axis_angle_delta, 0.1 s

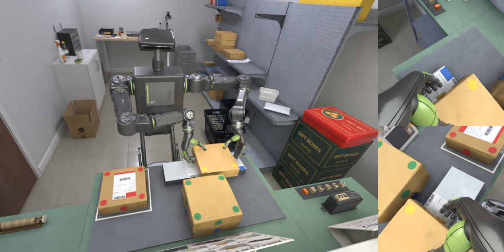R 402 160 924, 35 64 -69, 25 -77 -59, 80, tips 15 -1 124, 21 94 125, 4 94 125, -12 95 122, -27 96 107. L 409 350 924, 31 -66 -69, -30 -76 58, 80, tips 15 1 124, 21 -94 126, 4 -94 125, -13 -95 121, -28 -95 107. Base. Camera 1087 -100 1612, -79 23 -57, 24 97 6

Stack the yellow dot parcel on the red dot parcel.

right position: -0.2 1.5 -0.7; thumb: 0.0 0.0 0.0; index: 0.0 0.0 0.0; middle: 0.0 0.0 0.0; ring: 0.0 0.0 0.0; little: 0.0 0.0 0.0
left position: -0.1 -1.5 -0.7; rotation: 0.12 -0.48 0.87 0.1; gripper: 8.0; thumb: 0.0 -0.1 0.0; index: 0.0 0.0 0.0; ring: 0.0 0.0 0.1; little: 0.0 -0.1 0.0
base: 0.0 0.0 0.0
